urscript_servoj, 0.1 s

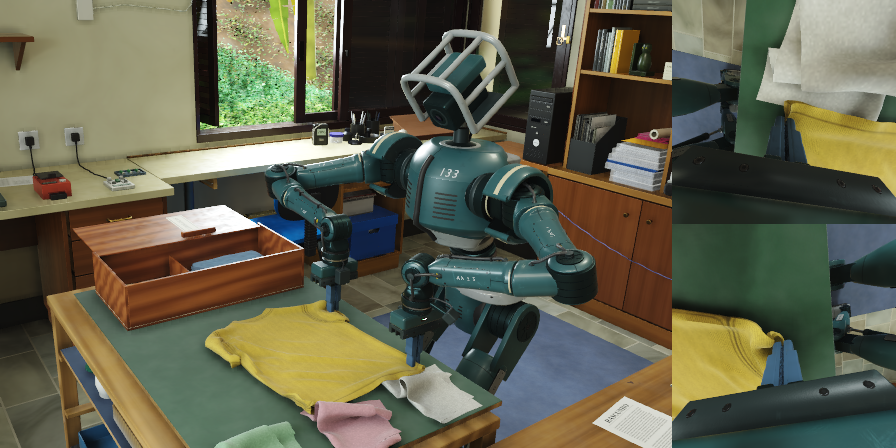R joints 80 32 -97 119 75 -83 -1, 349 -77 29, 2 1 -100, -100 1 -2, 2. L joints 77 60 -96 126 75 -81 -23, 347 223 27, 0 1 -100, 100 -1 0, 2. Torso joints 344. Base. Camera 1245 1151 764, -56 -76 -32, -81 58 3
servoj([1.3919, 0.5530, -1.7009, 2.0789, 1.3063, -1.4454, -0.0093]) # right
rq_move(250) # right
servoj([1.3518, 1.0448, -1.6711, 2.1999, 1.3080, -1.4100, -0.3938]) # left
rq_move(250) # left
set_torso([0.344])
set_base([0.000, 0.000, 0.0000])

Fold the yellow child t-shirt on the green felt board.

servoj([1.3940, 0.5531, -1.6986, 2.0842, 1.3105, -1.4487, -0.0051]) # right
rq_move(252) # right
servoj([1.3535, 1.0457, -1.6695, 2.1960, 1.3118, -1.4112, -0.3992]) # left
rq_move(249) # left
